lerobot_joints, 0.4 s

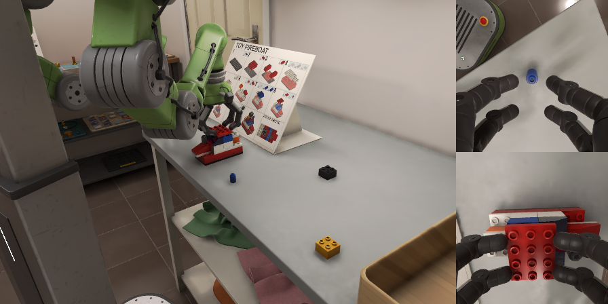R joints -23 -30 67 77 118 149 -16, 396 -65 76, 1 -1 -100, -93 38 -2, 41, tips 18 -29 130, 18 28 131, -18 28 131, -18 -28 130. L joints -1 -33 69 72 127 139 -17, 419 192 53, 0 0 -100, 81 58 0, 28, tips 18 22 147, 18 -22 147, -18 -22 147, -18 22 147. Torso joints 710. Base. Camera -314 -684 469, 69 58 -44, 61 -79 -7
{"right_j1.pos": -23.4, "right_j2.pos": -30.1, "right_j3.pos": 67.2, "right_j4.pos": 76.7, "right_j5.pos": 118.0, "right_j6.pos": 149.2, "right_j7.pos": -16.0, "right_grip.pos": 32, "right_thumb_x.pos": 18.3, "right_thumb_y.pos": -29.4, "right_thumb_z.pos": 130.4, "right_index_x.pos": 18.4, "right_index_y.pos": 27.5, "right_index_z.pos": 130.6, "right_middle_x.pos": -18.4, "right_middle_y.pos": 27.8, "right_middle_z.pos": 130.6, "right_ring_x.pos": -18.4, "right_ring_y.pos": -28.2, "right_ring_z.pos": 130.3, "left_j1.pos": -0.8, "left_j2.pos": -33.2, "left_j3.pos": 69.5, "left_j4.pos": 72.4, "left_j5.pos": 126.7, "left_j6.pos": 139.4, "left_j7.pos": -16.9, "left_grip.pos": 22, "left_thumb_x.pos": 18.3, "left_thumb_y.pos": 21.7, "left_thumb_z.pos": 146.6, "left_index_x.pos": 18.4, "left_index_y.pos": -21.8, "left_index_z.pos": 146.6, "left_middle_x.pos": -18.4, "left_middle_y.pos": -22.0, "left_middle_z.pos": 146.8, "left_ring_x.pos": -18.4, "left_ring_y.pos": 22.2, "left_ring_z.pos": 146.8, "t1.pos": 709.5, "forward.pos": 0.0, "left.pos": 0.0, "turn_left.pos": 0.0}

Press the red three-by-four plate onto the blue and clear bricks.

{"right_j1.pos": -23.3, "right_j2.pos": -29.4, "right_j3.pos": 65.5, "right_j4.pos": 77.1, "right_j5.pos": 119.0, "right_j6.pos": 148.0, "right_j7.pos": -15.1, "right_grip.pos": 20, "right_thumb_x.pos": 18.3, "right_thumb_y.pos": -24.8, "right_thumb_z.pos": 128.5, "right_index_x.pos": 18.4, "right_index_y.pos": 19.8, "right_index_z.pos": 128.3, "right_middle_x.pos": -18.4, "right_middle_y.pos": 20.5, "right_middle_z.pos": 128.2, "right_ring_x.pos": -18.4, "right_ring_y.pos": -19.7, "right_ring_z.pos": 127.8, "left_j1.pos": -0.8, "left_j2.pos": -32.9, "left_j3.pos": 69.4, "left_j4.pos": 72.2, "left_j5.pos": 126.7, "left_j6.pos": 139.4, "left_j7.pos": -16.9, "left_grip.pos": 22, "left_thumb_x.pos": 18.3, "left_thumb_y.pos": 21.7, "left_thumb_z.pos": 146.6, "left_index_x.pos": 18.4, "left_index_y.pos": -21.7, "left_index_z.pos": 146.6, "left_middle_x.pos": -18.4, "left_middle_y.pos": -22.0, "left_middle_z.pos": 146.8, "left_ring_x.pos": -18.4, "left_ring_y.pos": 22.3, "left_ring_z.pos": 146.8, "t1.pos": 709.4, "forward.pos": 0.0, "left.pos": 0.2, "turn_left.pos": 0.0}
